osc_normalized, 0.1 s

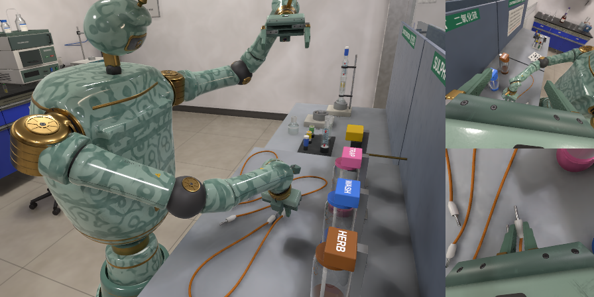R 479 203 32, 4 44 -90, 99 -13 -2, 15. L 441 295 538, 21 -87 -45, -97 -23 -1, 110. Base. Camera 648 -618 643, -38 83 -42, 92 40 -5

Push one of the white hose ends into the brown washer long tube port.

[-0.021, -0.030, 0.120, 0.000, 0.002, -0.083, 1.00, 0.000, 0.000, 0.000, 0.000, 0.000, 0.000, -1.00, 0.000, 0.000, 0.000]
